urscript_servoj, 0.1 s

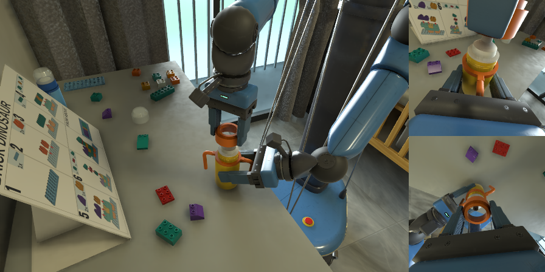R joints -33 23 70 0 -94 -166, 499 53 161, 0 0 -100, 32 -95 0, 57. L joints 3 7 43 93 -54 54, 497 57 56, 52 -79 -34, -84 -55 0, 59. Torso joints 815. Base. Camera 811 382 533, -46 -61 -64, -79 61 -2
servoj([-0.5713, 0.4099, 1.2243, -0.0017, -1.6336, -2.8974]) # right
rq_move(101) # right
servoj([0.0555, 0.1259, 0.7492, 1.6223, -0.9509, 0.9499]) # left
rq_move(95) # left
set_torso([0.815])
set_base([0.000, 0.000, 0.0000])

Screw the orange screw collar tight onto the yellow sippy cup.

servoj([-0.5747, 0.4168, 1.1722, -0.0015, -1.5873, -2.9160]) # right
rq_move(115) # right
servoj([0.0555, 0.1265, 0.7478, 1.6223, -0.9506, 0.9493]) # left
rq_move(118) # left
set_base([0.000, 0.000, -0.0001])
